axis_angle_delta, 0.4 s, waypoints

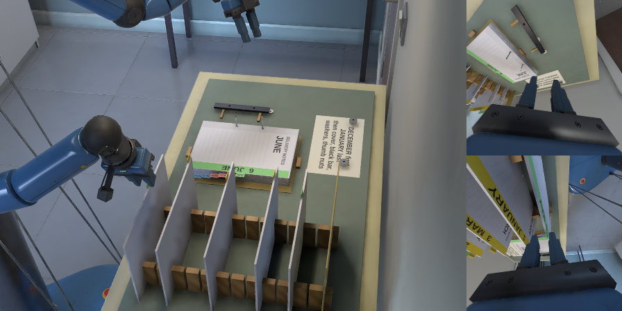R 365 -106 252, 17 38 -91, -98 19 -10, 22. L 595 482 245, 30 -36 -88, 76 65 0, 30. Base. Camera 650 -1073 1214, -6 73 -68, 100 3 -6

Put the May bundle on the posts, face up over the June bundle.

right position: -0.2 -1.5 -6.2; rotation: -0.99 0.16 0.00 7.8
left position: 0.0 0.0 0.0
base: 0.0 0.0 0.0
